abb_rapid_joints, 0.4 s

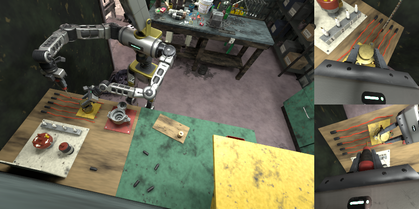R joints 103 34 -93 63 -82 98 -168, 560 -249 271, 0 0 -100, -30 96 0, 29. L joints 62 5 -77 81 -145 48 33, 535 -161 128, 53 -58 -61, -74 -67 0, 43. Torso joints 476. Base. Camera 835 490 996, -52 -19 -83, -47 88 9
T_ROB_R: MoveAbsJ [102.8,33.8,-93.2,62.9,-82.1,98.2,-167.8], vmax, fine, tool0;
T_ROB_R: g_MoveTo 29.0;
T_ROB_L: MoveAbsJ [61.8,4.9,-77.0,80.7,-145.0,47.8,32.8], vmax, fine, tool0;
T_ROB_L: g_MoveTo 43.2;
Set_torso [475.9];
Set_base [0.0,0.0,0.0];

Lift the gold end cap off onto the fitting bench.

T_ROB_R: MoveAbsJ [102.8,33.9,-93.2,63.0,-82.2,98.2,-167.8], vmax, fine, tool0;
T_ROB_R: g_MoveTo 0.2;
T_ROB_L: MoveAbsJ [62.7,4.9,-76.6,81.5,-144.1,48.9,32.6], vmax, fine, tool0;
T_ROB_L: g_MoveTo 33.2;
